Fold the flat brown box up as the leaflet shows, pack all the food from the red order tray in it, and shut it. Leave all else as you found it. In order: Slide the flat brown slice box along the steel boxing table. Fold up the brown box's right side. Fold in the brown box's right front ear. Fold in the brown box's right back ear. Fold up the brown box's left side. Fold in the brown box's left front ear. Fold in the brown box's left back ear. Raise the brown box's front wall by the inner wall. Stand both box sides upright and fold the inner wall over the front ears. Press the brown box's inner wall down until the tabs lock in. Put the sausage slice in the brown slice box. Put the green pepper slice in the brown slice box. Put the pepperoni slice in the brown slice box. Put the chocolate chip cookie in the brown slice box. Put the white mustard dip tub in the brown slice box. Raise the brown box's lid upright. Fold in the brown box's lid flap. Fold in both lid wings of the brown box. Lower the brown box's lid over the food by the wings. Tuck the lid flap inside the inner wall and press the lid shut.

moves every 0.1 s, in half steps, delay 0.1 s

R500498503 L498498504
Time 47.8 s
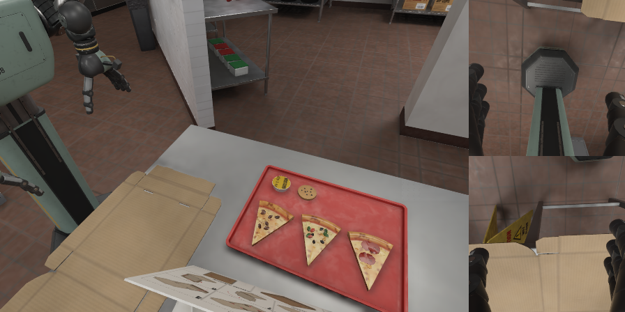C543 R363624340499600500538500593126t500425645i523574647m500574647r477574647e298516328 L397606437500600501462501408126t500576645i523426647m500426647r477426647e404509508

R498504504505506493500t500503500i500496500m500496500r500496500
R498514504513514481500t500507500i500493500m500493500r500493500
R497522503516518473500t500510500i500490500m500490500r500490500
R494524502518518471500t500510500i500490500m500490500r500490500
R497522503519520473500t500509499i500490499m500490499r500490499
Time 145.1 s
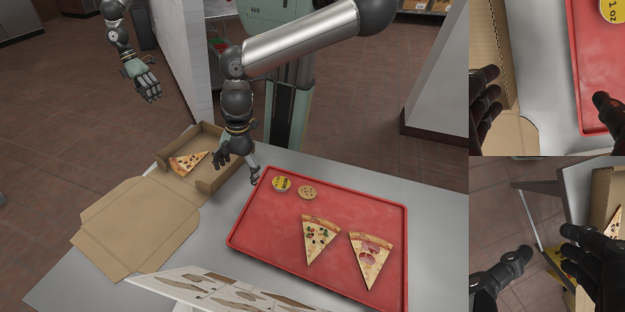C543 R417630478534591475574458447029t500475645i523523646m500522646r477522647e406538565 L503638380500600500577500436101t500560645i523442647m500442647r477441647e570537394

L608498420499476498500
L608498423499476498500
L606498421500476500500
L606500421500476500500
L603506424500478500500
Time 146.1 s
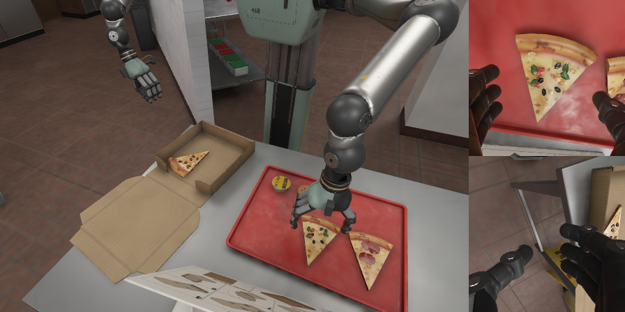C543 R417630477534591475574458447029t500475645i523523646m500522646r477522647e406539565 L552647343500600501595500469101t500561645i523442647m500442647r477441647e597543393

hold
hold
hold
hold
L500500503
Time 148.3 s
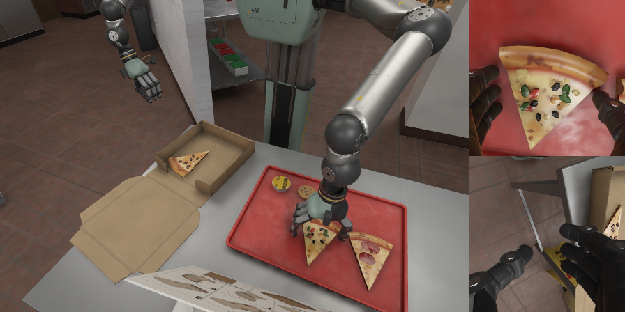C543 R417630477534591475574458447029t500475645i523523646m500522646r477522647e406539565 L553658345500600500595500470101t500560645i523442647m500442647r477442647e597549393

Lt500489500i500510500m500510500r500510500
Li500510500m500511500r500511500
Lt500493500i500511500m500512500r500512500
Lt500506500i500500501m500512500r500512500
Lt500502500i500501500m500499500r500499500
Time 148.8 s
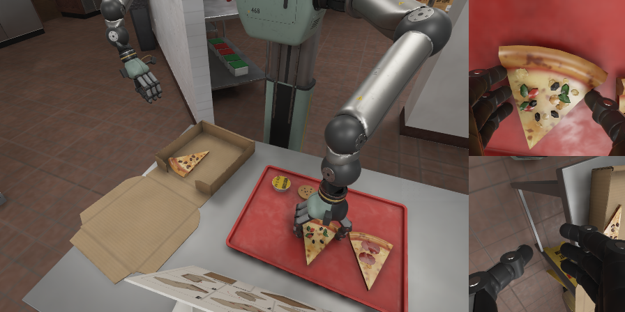C543 R417630477534591475574458447029t500475645i523523646m500522646r477522647e406539565 L553658345500600500595500470079t500551645i523451646m500455647r477456647e597549393

Lt500496501i500501500r500497500
Lt500489501i500504500m500497500r500497500
Lt500488500i500508500m500506500r500505500
Li500509500
Li500511500m500508500
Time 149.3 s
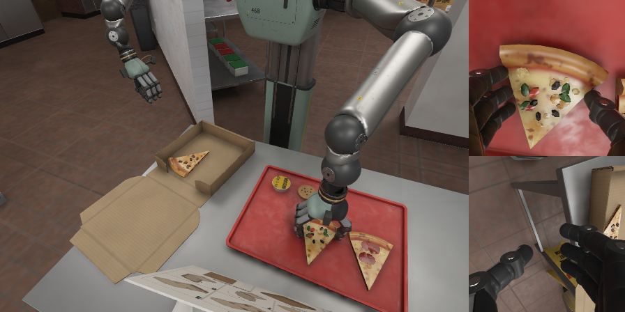C543 R417630477534591475574458447029t500475645i523523646m500522646r477522647e406539565 L553658345500600500595500470078t500550645i523451647m500455647r477458647e597549393

Lt500491500i500511500r500503500
hold
L503494503
L503474503
L500446503
L494410508500508500500
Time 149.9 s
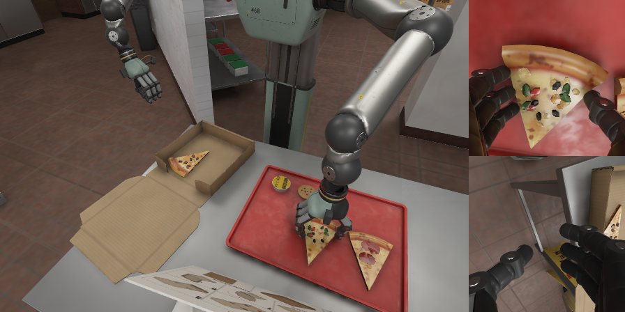C543 R417630477534591475574458447029t500475645i523523646m500522646r477522647e406539565 L553656345500600500595500470075t500550645i523453647m500458647r477462647e598548393

L483390517500520500500e507440502
L449418542499552498500
L416460568499584498500
L401490581499600498500
L398496581500604500500e431482496
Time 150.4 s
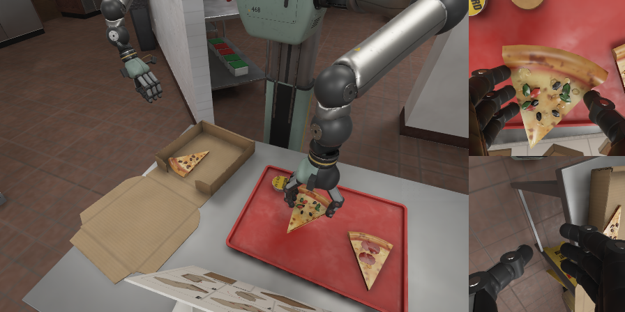C543 R417629477534591475574458447029t500475645i523523646m500522646r477522647e406538565 L543636353500600499578500437075t500550645i523454647m500458647r477462647e598536393

L401498581502602499500e425480499
L401496581500602500500e418482503
L400498584497602503500e416484507
L403498581495602504500e421486510
L404498578495602507500e422484514
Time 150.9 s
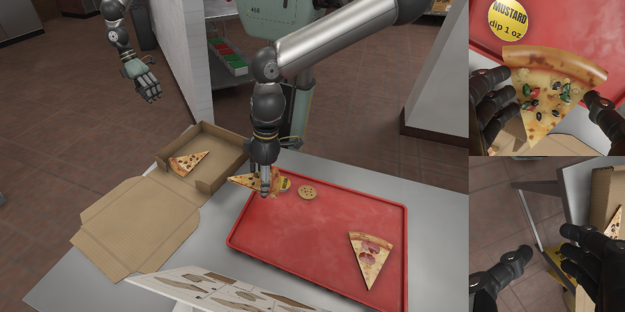C543 R417630477534591475574458447029t500475645i523523646m500522646r477522647e406539565 L514636375500600499492499400075t500550645i523454647m500458647r477462647e579531394

L402498580492602509500
L405498580491602511500
L405498580492600512500
L404500578492600512500
L410508573492596509500
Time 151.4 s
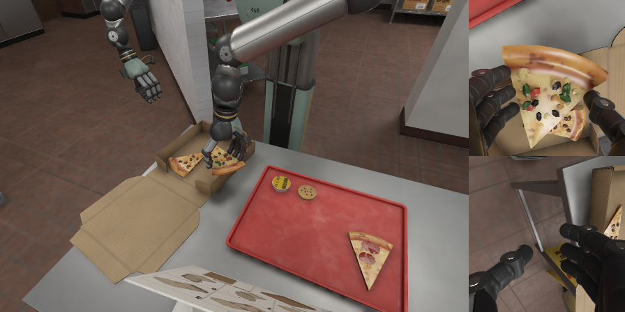C543 R416630477534591475574458447029t500475645i523523646m500522646r477522647e406539565 L487636396490599497414490450075t500550645i523454647m500458647r477462647e560527398

L438534551495568507500
L468562528497536505500e455538515
L492574509498514504500e474542507
L501566502500504503500
L504550499
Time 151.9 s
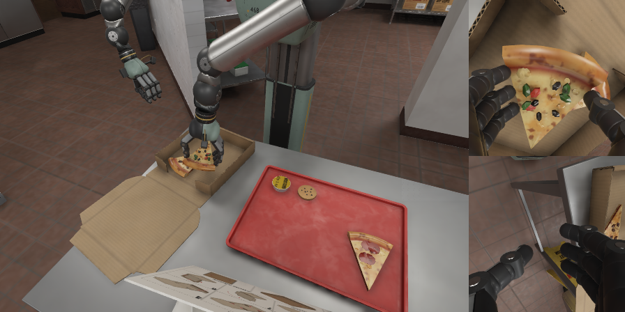C543 R416630477534591475574458447029t500475645i523523646m500522646r477522647e406538565 L472648408484599500401484502075t500550645i523454647m500458647r477462647e545533404

L504530502
L504514502
hold
hold
hold
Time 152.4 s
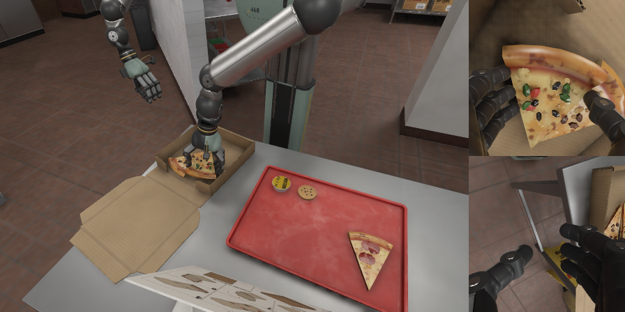C543 R416630478534591475574458447029t500475645i523523646m500522646r477522647e406539565 L472656408484599500401484502075t500550645i523454647m500458647r477462647e544538404

hold
hold
L504496499
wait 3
Lt500507499i500494500m500494500r500494500
Lt500508499
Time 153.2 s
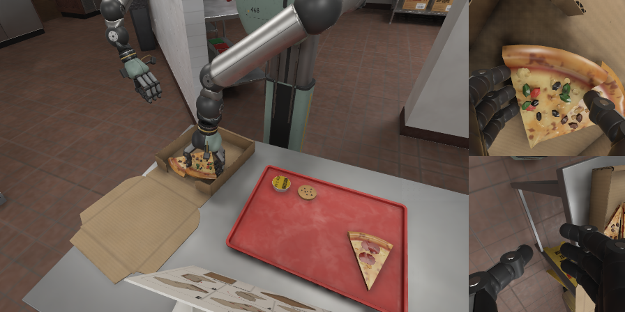C543 R417630477534591475574458447029t500475645i523523646m500522646r477522647e406539565 L472656408483599500401483502075t500550645i523454647m500458647r477462647e544538404

Lt500508499i500494500m500494500r500494500
Li500496500m500495500
Li500499500m500497500r500499500
Lt500501501m500499500
Lt500500501
Lt500499501
Lt500498500m500500499
hold
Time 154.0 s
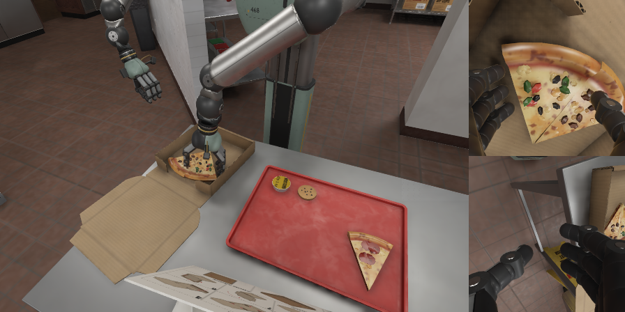C543 R416630477534591475574458447029t500475645i523523646m500522646r477522647e406539565 L472655408483599500401483502089t500557645i523447647m500451647r477456647e544538404

hold
L506444500t500499500i500498500m500495500r500490500
L513396494502492499500t500503500i500495500m500491500r500486500
L545408469503466497500t500504500i500494499m500491500
L580450446506440495500r500493499
L602480428508424493500
